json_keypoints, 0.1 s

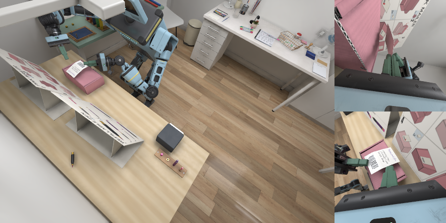R 607 -112 160, 24 66 -71, 94 -34 0, 0. L 544 -28 126, 83 -55 1, -1 1 100, 0. Base. Camera 936 752 878, -51 -20 -84, -58 79 17
{"right": {"points": [577.7, -190.8, 245.3, 597.2, -108.2, 159.9, 616.1, -115.0, 160.0]}, "left": {"points": [444.0, 38.0, 124.5, 544.0, -28.1, 135.7, 544.1, -28.2, 115.4]}, "base": [0.0, 0.0, 0.000]}

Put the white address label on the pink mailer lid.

{"right": {"points": [577.7, -190.8, 245.2, 597.3, -108.1, 159.8, 616.1, -114.9, 159.9]}, "left": {"points": [444.2, 38.5, 124.5, 544.1, -27.9, 135.5, 544.2, -28.0, 115.5]}, "base": [0.1, 0.0, 0.000]}
